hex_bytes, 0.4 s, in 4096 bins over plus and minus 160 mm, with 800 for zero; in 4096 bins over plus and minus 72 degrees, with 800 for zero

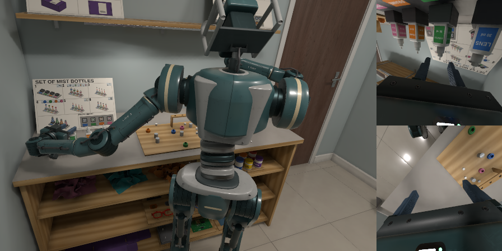R 229 407 1162, 0 100 0, -99 0 17, 110. L -533 541 977, 14 9 99, -98 -13 15, 43. Base. Camera 663, 3 44 90, 100 -8 0

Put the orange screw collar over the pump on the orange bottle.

8008008008008008000006558347DA8008008009B4800800800
